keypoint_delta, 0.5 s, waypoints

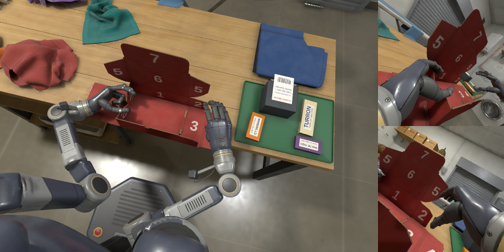R 96 710 275, -15 62 77, -7 -78 62, 78, tips 15 3 127, 21 95 127, 4 97 126, -12 96 122, -28 96 106. L -184 756 344, 96 15 -25, -27 17 -95, 51, tips 29 -19 124, 24 -85 125, 10 -86 125, -10 -41 64, -21 -40 58. Base. Camera 1610, 4 95 32, 100 -5 0

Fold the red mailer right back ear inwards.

R571471531438500456476538476t500501498i500495498m500494500r500495499l501495502 L499512499498499491503498510t486510500i500501500m496500500r500500499l500500500
